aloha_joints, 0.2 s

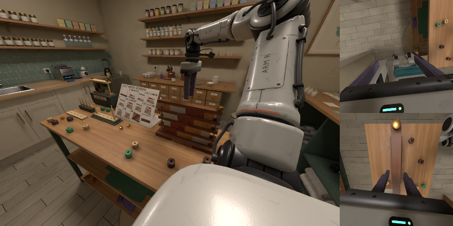R joints 5 139 -34 74 -36 86 152, 281 -640 319, 0 0 -100, 15 99 0, 50. L joints 162 10 -126 68 -22 107 -135, 362 85 492, 0 0 -100, 0 -100 0, 128. Torso joints 390. Base. Head -63 29. Camera 111 -81 526, 40 -78 -48, -89 -45 0
[2.820, 0.169, -2.203, 1.184, -0.375, 1.874, -2.359, 1.00, 0.088, 2.426, -0.592, 1.284, -0.636, 1.504, 2.660, 0.39, 0.390, 0.000, 0.000, 0.000, -1.099, 0.500]

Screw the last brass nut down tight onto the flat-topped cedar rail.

[2.818, 0.168, -2.203, 1.181, -0.376, 1.875, -2.360, 1.00, 0.085, 2.425, -0.590, 1.283, -0.635, 1.504, 2.660, 0.39, 0.390, 0.048, 0.000, 0.001, -1.098, 0.500]
